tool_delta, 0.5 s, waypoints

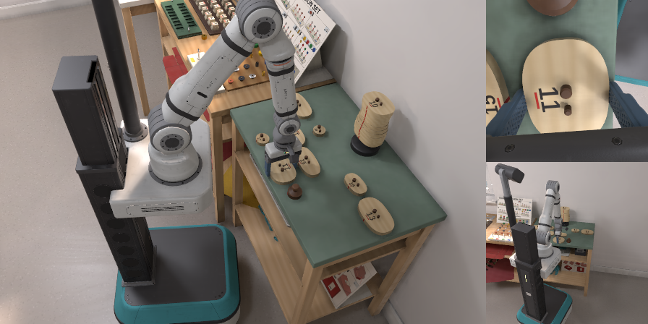R 145 1142 960, 0 100 0, -93 0 -36, 87. Base. Camera 1156, 1 76 65, 100 -1 0

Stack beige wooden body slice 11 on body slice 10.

R500444410500500440489 B500500500
